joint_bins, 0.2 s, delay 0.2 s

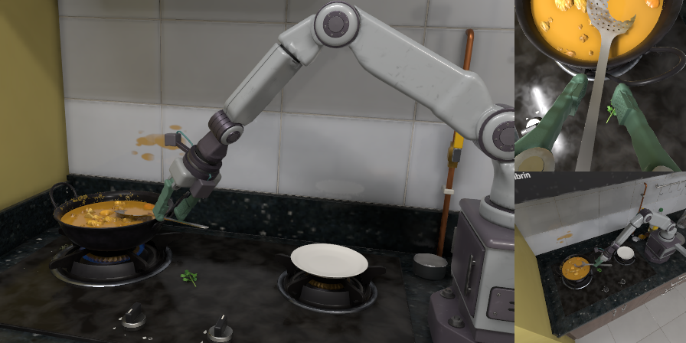R joints 0 55 85 -60 12 -83, 601 -44 1060, 54 -19 -82, -58 -78 -21, 32. Camera 271 777 1373, 19 -95 -25, -98 -21 4

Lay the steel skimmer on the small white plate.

128 129 127 130 129 126 56
